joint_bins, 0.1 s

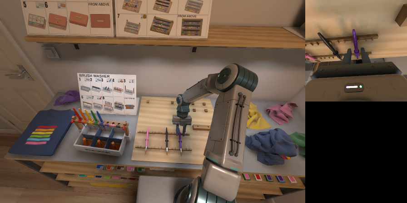R joints 22 55 28 104 -25 59 22, 450 -1 53, -50 1 -87, -1 -100 0, 29. Torso joints 609. Base. Camera 4 154 801, 69 3 -72, 5 -100 0

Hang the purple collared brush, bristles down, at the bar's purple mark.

127 130 127 128 127 125 128 67 128 128 128 128
